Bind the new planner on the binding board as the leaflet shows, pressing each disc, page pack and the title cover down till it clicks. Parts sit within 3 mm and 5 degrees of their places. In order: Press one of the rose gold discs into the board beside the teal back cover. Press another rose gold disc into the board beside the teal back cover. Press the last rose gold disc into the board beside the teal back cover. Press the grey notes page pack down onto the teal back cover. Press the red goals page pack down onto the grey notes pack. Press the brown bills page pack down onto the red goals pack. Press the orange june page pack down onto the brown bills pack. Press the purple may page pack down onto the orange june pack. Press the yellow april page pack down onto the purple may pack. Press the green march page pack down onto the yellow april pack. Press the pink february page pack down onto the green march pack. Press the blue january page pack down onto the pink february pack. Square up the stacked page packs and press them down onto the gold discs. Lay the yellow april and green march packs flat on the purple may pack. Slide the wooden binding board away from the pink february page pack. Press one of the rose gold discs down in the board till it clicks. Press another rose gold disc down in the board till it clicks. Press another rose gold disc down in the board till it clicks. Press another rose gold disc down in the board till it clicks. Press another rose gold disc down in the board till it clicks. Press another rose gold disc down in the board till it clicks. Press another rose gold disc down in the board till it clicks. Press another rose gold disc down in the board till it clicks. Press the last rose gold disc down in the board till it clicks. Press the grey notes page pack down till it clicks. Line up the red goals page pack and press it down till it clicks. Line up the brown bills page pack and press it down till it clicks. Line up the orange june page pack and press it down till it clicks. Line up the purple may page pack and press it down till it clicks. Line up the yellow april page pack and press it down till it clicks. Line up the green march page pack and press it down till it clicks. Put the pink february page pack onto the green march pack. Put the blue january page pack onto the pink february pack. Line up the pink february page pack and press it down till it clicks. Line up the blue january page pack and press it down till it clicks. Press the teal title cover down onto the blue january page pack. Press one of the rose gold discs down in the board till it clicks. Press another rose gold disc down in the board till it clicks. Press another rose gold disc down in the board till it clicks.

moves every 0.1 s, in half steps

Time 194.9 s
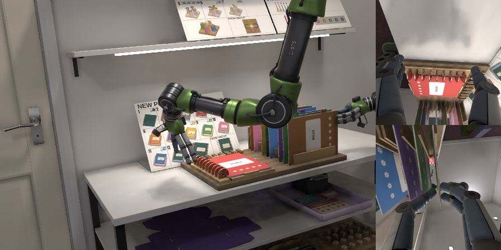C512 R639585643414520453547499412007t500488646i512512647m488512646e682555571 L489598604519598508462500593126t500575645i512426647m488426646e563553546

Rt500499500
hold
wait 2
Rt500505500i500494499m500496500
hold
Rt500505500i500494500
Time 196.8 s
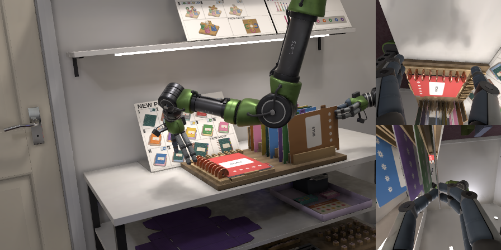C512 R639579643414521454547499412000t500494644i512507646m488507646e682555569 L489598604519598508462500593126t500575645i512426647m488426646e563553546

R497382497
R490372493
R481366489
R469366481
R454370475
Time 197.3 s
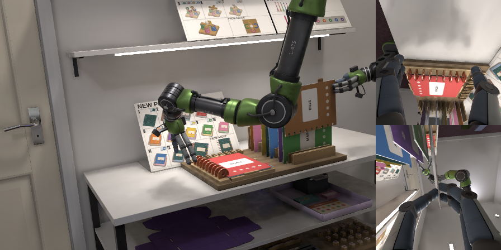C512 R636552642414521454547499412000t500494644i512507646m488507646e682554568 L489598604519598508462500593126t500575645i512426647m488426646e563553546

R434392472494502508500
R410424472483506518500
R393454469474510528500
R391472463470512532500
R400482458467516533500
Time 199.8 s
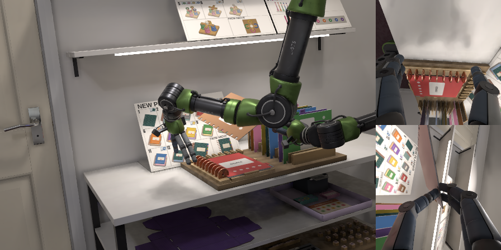C512 R565572605428458555500420440000t500495644i512507646m488508646e685556584 L489598603519598508462500593126t500575645i512426647m488426646e563553546

R477594492463528505500
R482588492469522505500t500524486m500475485
R490578493
R497562497
R503544499498502499500
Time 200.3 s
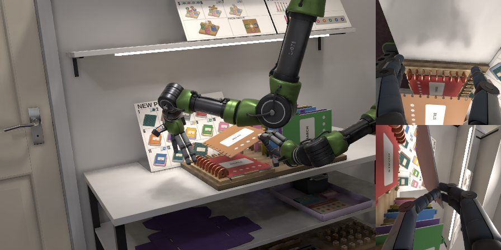C512 R561591604438468572496410457000t500495644i512507647m488508646e669555579 L489598603519598508462500593126t500575645i512426647m488426646e563553546

R504526502
hold
hold
Rm500474484
hold
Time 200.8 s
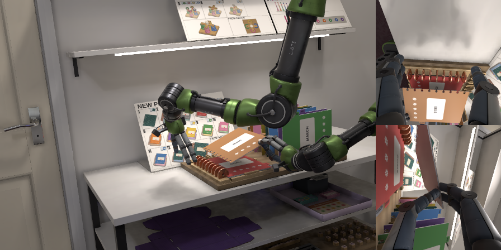C512 R562594604438469572495410457000t500495644i512507647m488508646e668554579 L489598604519598508462500593126t500575645i512426647m488426646e563553546

R503498499
R504506500
R505518503499496502500
R506530505
R505538504500496500500
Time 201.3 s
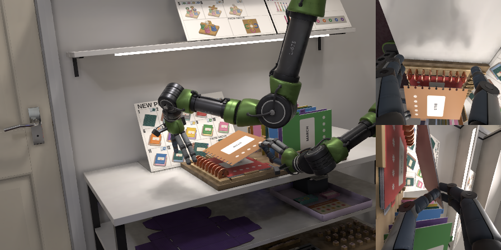C512 R562598605437469571496410457000t500495644i512507647m488508646e667554579 L489598603519598508462500593126t500575645i512426647m488426646e563553546

R502536501
R501530498501500498500
R501518498
Rt500523487i500475486m500473483
R503502499
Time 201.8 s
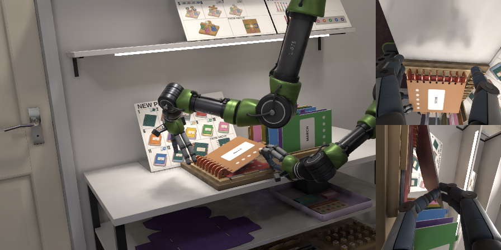C512 R562603605437470571495410457000t500494644i512507647m488508646e663553578 L489598603519598508462500593126t500575645i512426647m488426646e563553546

hold
hold
R495498496 L526498510501500498500
R490496493502500501500 L550500521
R486496491 L568500529500500496500
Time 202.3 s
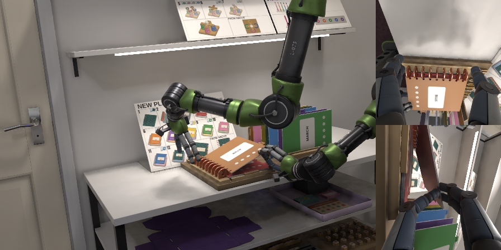C512 R561603604437470571495410457000t500494644i512507647m488508646e662553577 L494598606520598508462500593126t500575645i512426647m488426646e565553546

R488496492 L574500532500498496500
R492498494 L574500532500498496500
R492498494 L574502532502498496500
R494500495501500498500 L574500532502500496500
R495500496499500493500 L573502529502500496500
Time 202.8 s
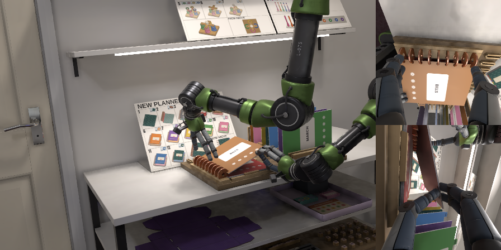C512 R558603603437470571494410457000t500494644i512507647m488508646e659552576 L509599612523597509461501592126t500575645i512426647m488426646e573555543

R497502497494502489500 L570506530
R501502498488506488500 L566512528
R503508499482508492500 L557518524501500498500
R504514500476508495500 L546522519
R506518501471508500500 L530526512
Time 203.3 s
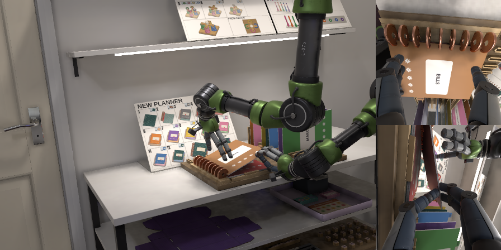C512 R558605603438483577486406468000t500494644i512507647m488507646e660552576 L521602618524597509461501592126t500575645i512426647m488426646e579556540

R506520501471508502500 L519526507
R506520501468508503500 L510528502
R504518500471506502500 L506528501
R504512500479504502500 L503528499
L503526499
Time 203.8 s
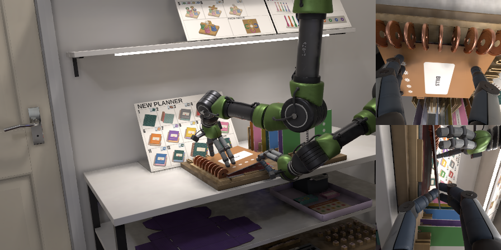C512 R559609603442498581487402488000t500494644i512507646m488506645e663553578 L523609619525597509461501592126t500575645i512426647m488426646e580556540

L501522498
L501518498
L501512498
L501506498
hold
Lt500499501
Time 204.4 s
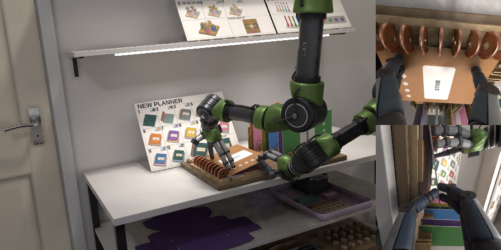C512 R559609603442498581487402488000t500493645i512506646m488506645e663553578 L523611619524597510461501592126t500575645i512425646m488426646e580556540

Li500501500
Rt500519490i500482490m500480488
Rt500507497i500494497m500493496 Li500502501
Rt500499500i500501500m500501500
Rt500498500i500502500m500502500
Rt500497500i500503500m500503500
Li500502501
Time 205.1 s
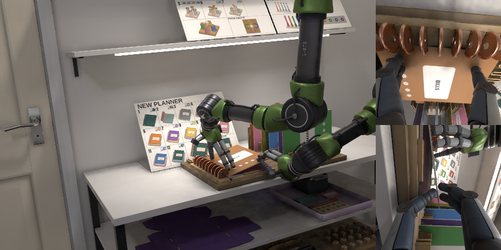C512 R559609603442498581487402488003t500489645i512508646m488509645e663553578 L523611619524597510461500592126t500576645i512425646m488426646e581556540

Rm500501500
hold
R501500498t500501499 Li500503501
R503500495
R506502487
R511502481 Lt500498500
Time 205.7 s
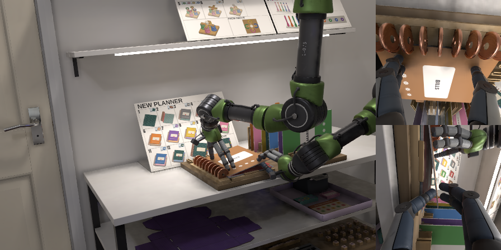C512 R560610602442498581487402488005t500487645i512510646m488510646e663553577 L523611619524597510461501592126t500575646i512426646m488426646e580556540

R515502472t500502499
R519500463t500503499
R521490459 Lt500499501
R516452479510496498500i500501500 L503492499i500503501
R513412506520490494500t500499500i500502500m500501500 L506484501t500501500
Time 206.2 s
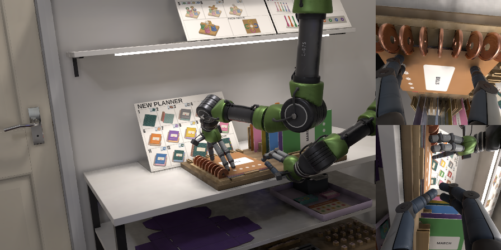C512 R563606596441496581486402486003t500490644i512510646m488510646e665554576 L522611618525597509461501592126t500574646i512427647m488426646e580556540

R509380528531484495500t500498501m500502501 L528484511500508500500
R513368534537482497500 L554492522498518499500i500499500
R516366536540480499500 L572498531498524499500i500498499
R518366537542478500500 L574504532498524499500
R523370541542478500500t500499500 L554512522500518500500
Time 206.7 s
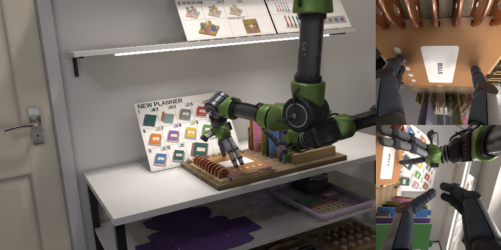C512 R565578603430479568487410459006t500488645i512512646m488511646e680556583 L534611623526597505473503596126t500575646i512427647m488426646e582556539

R526372545544478500500m500501500 L530520512
R530380554545478499500 L510526502
R532386559547480498500 L503526499
R535396567546482495500 L502530496i500501501
R535404573546484495500 L502536496
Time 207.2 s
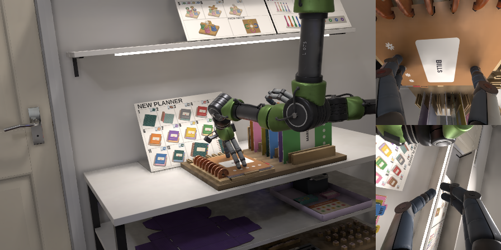C512 R571553614420462547494428431008t500487645i512512646m488512646e698555586 L536613625525597505476501597126t500574646i512424645m488426646e582556540

R537416583545484492500 L502536496
R538426590546486490500 L503534495i500504502
R542436601545486488500 L503520493t500502499
R545446609544488485500 L503508493i500505503
R555456615542488484500 L503504495t500502499i500505502
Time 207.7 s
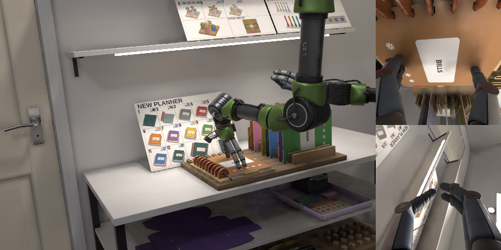C512 R580538634412458524497455411008t500487645i512512646m488512646e709552577 L536613625525597504476502597126t500575645i512425646m488426646e582556540

R563466617542488484500 L502502496i500505502
R572478617541488483500 L505502498t500501500
R579488616539486483500 L509502500
R583502615535484481500 L512502503
R587514613534482478500 L512500503i500504502
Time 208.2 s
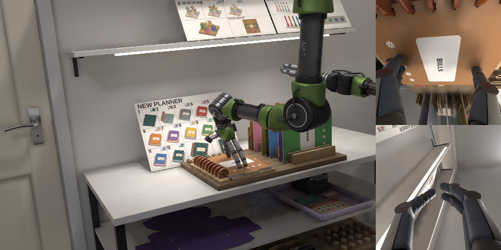C512 R596535658406466503504483402008t500487645i512512646m488512646e697553566 L537612625526597504476502597126t500577645i512426647m488426646e582556539

R587530608531480477500 L501484498t500499501
R587542604528478473500 L484464491t500498501
R583554598522476471500 L454440476
R578562593519476469500 L426428464i500498499
R570572592515476467500 L401436452500496500500
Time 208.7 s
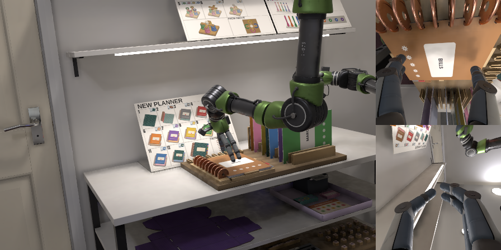C512 R613547680402487482518498402008t500487645i512512646m488512646e684556585 L529603621526597505476502597126t500575646i512428648m488426646e581556540

R564578591513476466500 L388452446499494502500
R553584590511474467500 L379472442498490504500i500498499
R540592589510474469500 L375486440499488506500
R524600586509472471500 L374494440501486507500
R511608578509474476500 L377496441501484507500
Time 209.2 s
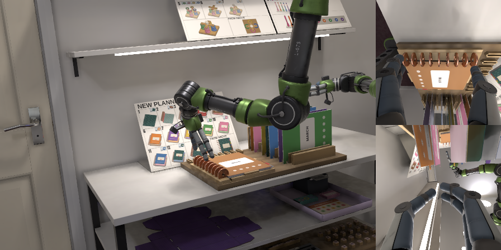C512 R623567699408510463537500407008t500487645i512512646m488512646e683551614 L503598610523597507468501595126t500575646i512426647m488426646e571554545

R494614561507476479500 L397498451499486506500
R481614542506480483500 L421498461500488504500
R479584521504486486500 L454498476
L477498487
R498514499 L496498494499500502500
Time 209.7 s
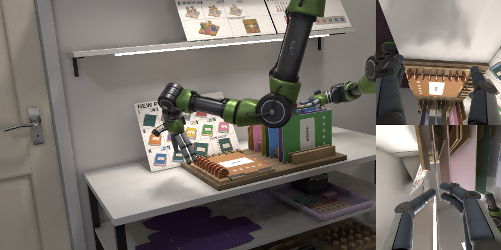C512 R620585707414520453548499412008t500487645i512512646m488512646e681539638 L489598604520598508462500592126t500575646i512426647m488426646e563553546

L502498496
hold
R499500497
R485500489500502500500 L500500500
R471500478
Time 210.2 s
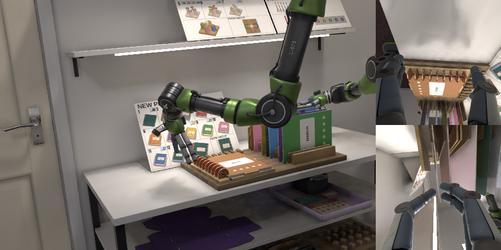C512 R619585706414521454547498412008t500487645i512512646m488512646e681540637 L489598604520598508462500593126t500575646i512426647m488426646e563553546

R464498473
R465496475
R474498484
R484500491
R494500495
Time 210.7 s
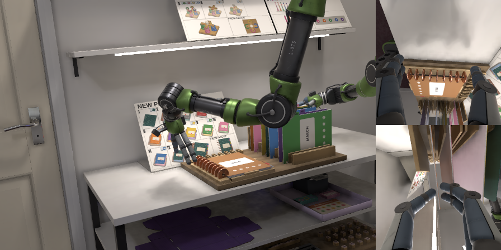C512 R613585702414521454547499412008t500487645i512512646m488512646e679543632 L489598603520598508462500593126t500575646i512426647m488426646e563553546

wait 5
R501498498
hold
hold
Rt500504500i500495500m500496500
hold
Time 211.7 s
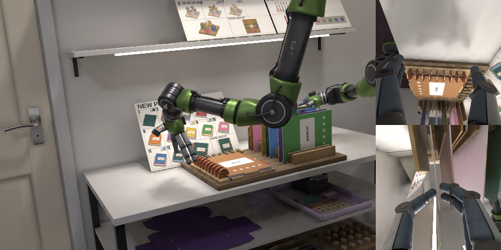C512 R613585702414521454547498412004t500489645i512510647m488510646e679543632 L489598603520598508462500593126t500575646i512426647m488426646e563553546

Rt500504500i500495500m500496500
R502498496t500504500i500495500m500495500
R502496496t500499500i500499500
Rt500510495i500492496m500493497
R501490498t500521488i500484491m500486492
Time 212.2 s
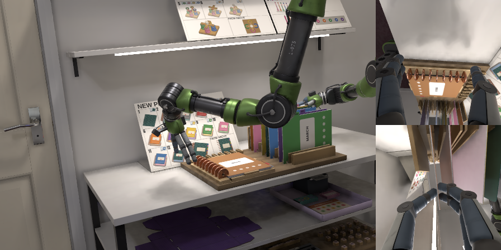C512 R613585702414521454547498412000t500491645i512506646m488506646e679543631 L489598603520598508462500593126t500575646i512426647m488426646e563553546

R501480498t500529481i500477487m500479488
R501456498i500478488
R501428498t500527483m500479488
R499400497t500526484i500478488
R495380496
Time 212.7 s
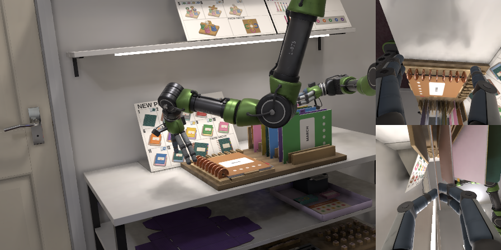C512 R613572702414521454547498412000t500493644i512506646m488506646e679545628 L489598604520598508462500593126t500575646i512426647m488426646e563553546

R490370493
R481366489
R470366484
R455370477
R439382465500500504500
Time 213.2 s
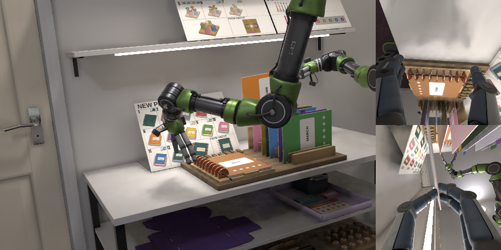C512 R606545699414522454547498412000t500493644i512505646m488506646e678546625 L489598604520598508462500593126t500575646i512426647m488426646e563553546

R423402451503500512500
R410428437505500518500
R400452425506502525500
R396470419506504525500
R397488413504508526500
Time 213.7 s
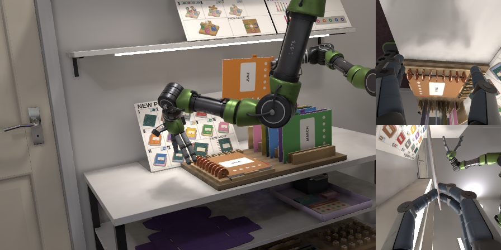C512 R586532686411512456545508411000t500493644i512505646m488506646e673549618 L489598603520598508462500593126t500575646i512426647m488426646e563553546

R400502410504512526500
R404516407502518525500
R407524405503524523500
R411530402499530522500
R419534399497536521500
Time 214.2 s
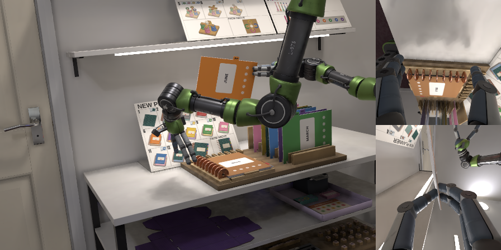C512 R564535666405497470529516406000t500493644i512505646m488506646e674554600 L489598603520598508462500593126t500575646i512426647m488426646e563553546

R431532402493540519500
R449524415494538517500
R471512438493530515500
R487510461492522507500
R495508473491518505500
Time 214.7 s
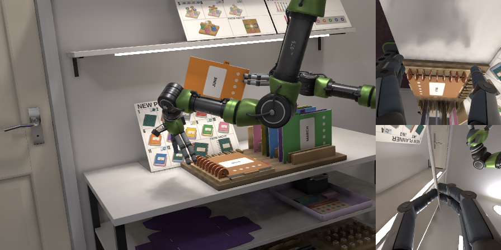C512 R555540652401487493505513401000t500493644i512505646m488506646e680556587 L489598603520598508462500593126t500575646i512426647m488426646e563553546

R494504475491514505500
R494498475493514506500
R494498466492516507500
R493498453486522511500
R494500440477528516500
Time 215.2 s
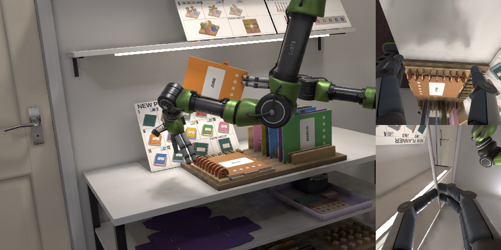C512 R553541645402482508491505400000t500493644i512505646m488506646e683556585 L489598603520598508462500593126t500575646i512426647m488426646e563553546

R496502437471530520500
R501506436468528521500t500525485m500478487
R502510439466524522500
R503514440465520524500
R503520442464518525500
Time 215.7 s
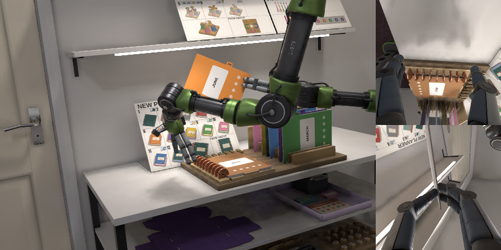C512 R553543632409472531474478406000t500493644i512505646m488506646e684556584 L489598603520598508462500593126t500575646i512426647m488426646e563553546

R503528442464516525500
R503536442463514527500
R504544443463512527500
R504552443463510527500
R508562444463510527500
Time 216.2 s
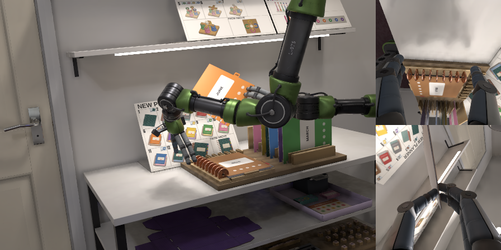C512 R553552621419466549473448419000t500493644i512505646m488506646e680556584 L489598603520598508462500593126t500575646i512426647m488426646e563553546

R511572443463508527500
R514582445463508527500
R517592448463508527500
R522598453462506529500
R529600456464506530500
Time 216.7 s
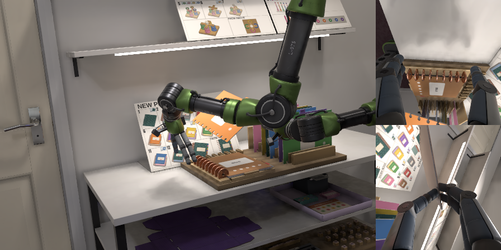C512 R556571610430466563482424438000t500493644i512506646m488506646e675555582 L489598603520598508462500593126t500575646i512426647m488426646e563553546

R534598460464504530500
R533588462464502530500
R527578470469502525500
R517570482479500517500
R508558493t500524486i500477487m500477486
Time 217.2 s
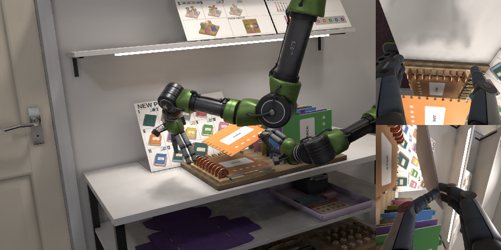C512 R562589604437468571496410456000t500493643i512506646m488506646e671555580 L489598603520598508462500593126t500575646i512426647m488426646e563553546

R503544499
R502526501
hold
R503502499
hold
hold
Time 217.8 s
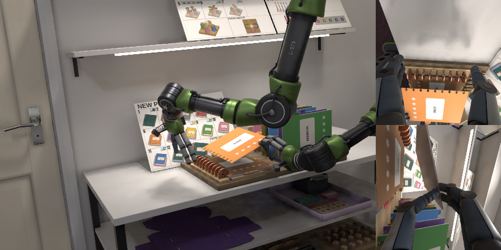C512 R562594604437469571496410457000t500493643i512506646m488506646e669554579 L489598603520598508462500593126t500575646i512426647m488426646e563553546

R502510501
R502524505497500501500
R500536504
R499538502498500499500
R501532498
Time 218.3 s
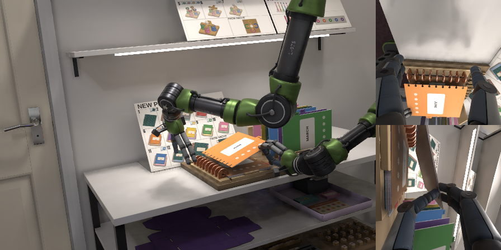C512 R561599604437470571496409458000t500493643i512506646m488506646e666554578 L489598603520598508462500593126t500575646i512426647m488426646e563553546

R501524498
Rt500523487i500477486m500476485
hold
hold
hold
